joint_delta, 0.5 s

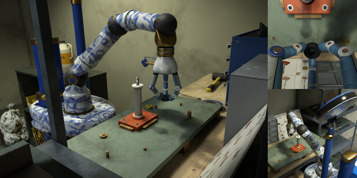R joints -38 40 -65 75 36 86 -83, 570 4 190, 0 0 -100, 51 86 0, 29, tips 0 -23 146, 19 11 146, -20 12 145. Torso joints 527. Base. Camera 966 -675 477, -59 74 -31, 79 61 -3

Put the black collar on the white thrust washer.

R369362405565392549521485t500511496i486491493m514492493 B500500500
